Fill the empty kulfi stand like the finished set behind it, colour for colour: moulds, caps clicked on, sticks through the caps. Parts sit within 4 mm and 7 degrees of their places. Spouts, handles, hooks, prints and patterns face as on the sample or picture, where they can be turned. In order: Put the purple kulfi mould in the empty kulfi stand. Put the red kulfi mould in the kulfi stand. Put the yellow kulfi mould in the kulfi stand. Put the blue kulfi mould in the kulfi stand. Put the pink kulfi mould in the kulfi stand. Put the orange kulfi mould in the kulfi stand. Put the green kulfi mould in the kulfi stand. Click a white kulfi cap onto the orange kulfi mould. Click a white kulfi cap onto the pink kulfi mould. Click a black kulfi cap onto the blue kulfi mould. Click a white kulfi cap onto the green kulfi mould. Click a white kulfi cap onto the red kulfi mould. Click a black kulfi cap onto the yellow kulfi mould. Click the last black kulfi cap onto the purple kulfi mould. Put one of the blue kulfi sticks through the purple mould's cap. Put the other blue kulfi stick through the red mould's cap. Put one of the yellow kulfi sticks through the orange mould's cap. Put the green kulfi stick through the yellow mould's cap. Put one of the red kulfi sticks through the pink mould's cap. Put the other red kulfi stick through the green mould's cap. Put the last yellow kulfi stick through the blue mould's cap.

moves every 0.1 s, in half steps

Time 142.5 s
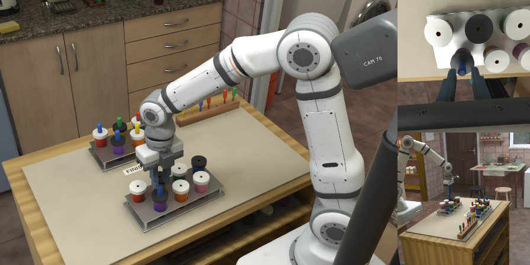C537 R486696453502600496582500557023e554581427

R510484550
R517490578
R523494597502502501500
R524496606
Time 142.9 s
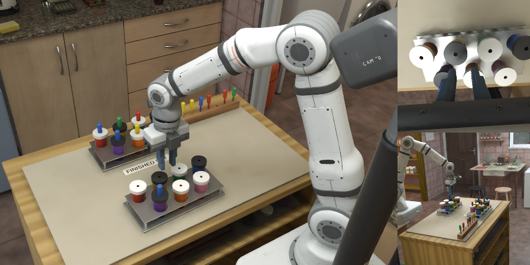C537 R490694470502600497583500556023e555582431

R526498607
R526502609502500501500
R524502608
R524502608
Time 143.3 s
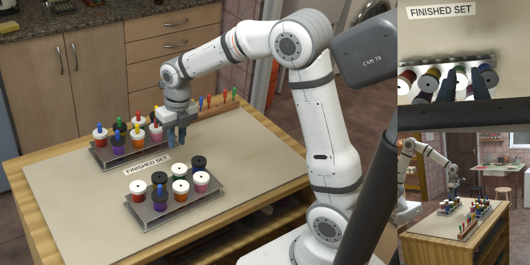C537 R495694493501600497583501556023e554585441

R526504609502502501500
R526504609
R526504609504500499500
R524504606504500499500
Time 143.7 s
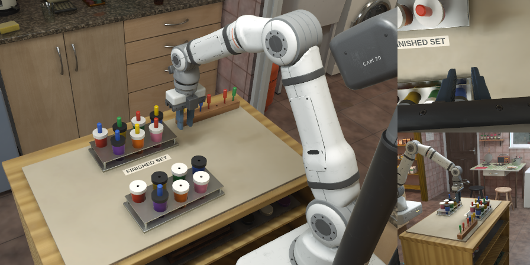C537 R501695517501600498583500555023e552590453

R524504606
R526506609502502501500
R526506609
R524506606
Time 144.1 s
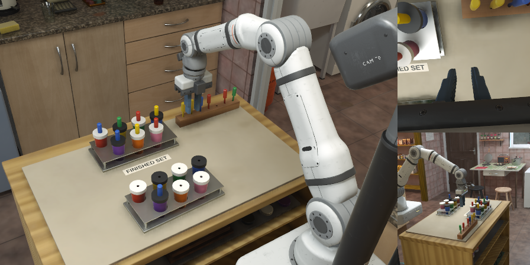C537 R506696537501600498584500555023e551598467

R524506606502500501500
R524508606
R523512603504502501500
R522514595
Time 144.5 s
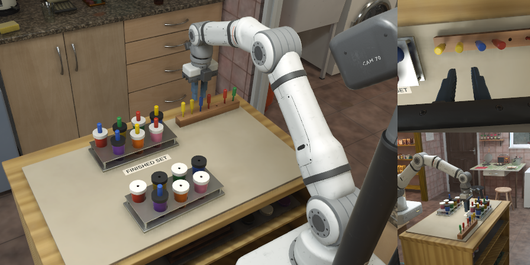C537 R511698560500600499584500554023e551610481

R516514569
R510514544
R504510518
R502504505
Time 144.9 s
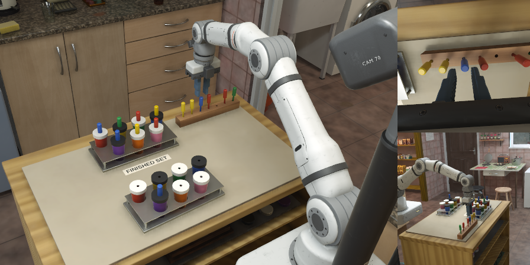C537 R513701570500600500584500554023e551619488

hold
hold
R499510502
R499524504
R501532504
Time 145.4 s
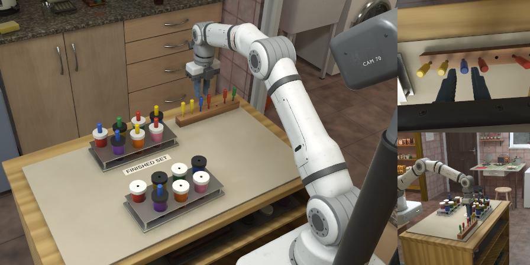C537 R513702571500600500584500554023e551620489

R501530503
R500522500
R499516497500500500477
R499512497
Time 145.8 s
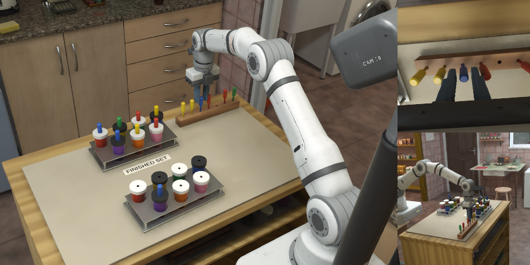C537 R513708571500600500584500554023e551622490

hold
hold
hold
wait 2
R500484500
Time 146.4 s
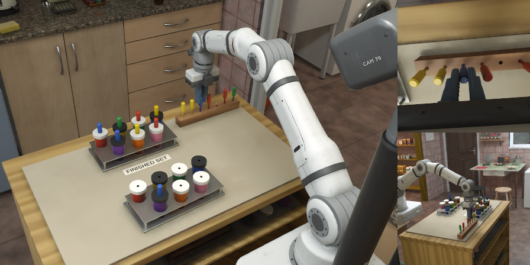C537 R513709571500600500584500554013e551622490

R500464500
R501442498
R501430496
R498414493
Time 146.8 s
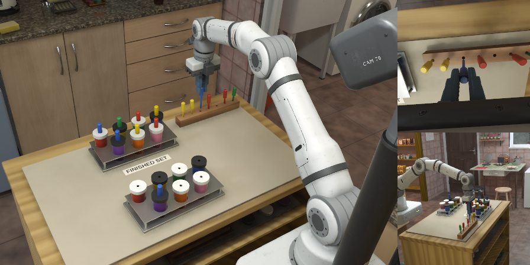C537 R513696571500600500584500554013e551619488

R495402483
R489406466
R481422447500498500500
R471444426
